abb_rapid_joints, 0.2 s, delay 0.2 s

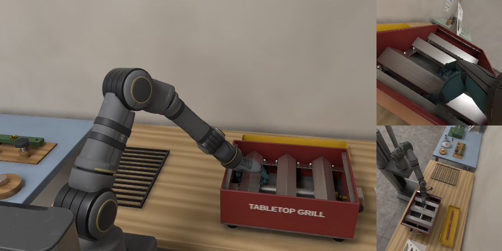R joints 12 36 -19 106 -67 16 134, 486 -296 910, 35 0 -94, 0 -100 0, 53, tips 13 6 104, 20 71 105, 6 71 105. Torso joints 584. Base. Camera -502 -368 1621, 85 22 -47, 23 -97 -4
MoveAbsJ [12.2,36.0,-19.1,106.4,-67.3,16.0,134.5], vmax, fine, tool0;
g_MoveTo 53.0;
Set_thumb [13.1,5.5,104.4];
Set_index [19.9,71.2,105.2];
Set_middle [5.8,71.1,105.3];
Set_torso [583.6];
Set_base [0.0,0.0,0.0];

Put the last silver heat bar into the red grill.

MoveAbsJ [12.1,36.2,-19.2,106.4,-67.4,15.9,134.7], vmax, fine, tool0;
g_MoveTo 60.8;
Set_thumb [13.2,1.2,104.4];
Set_index [20.1,76.4,105.2];
Set_middle [5.8,76.4,105.3];
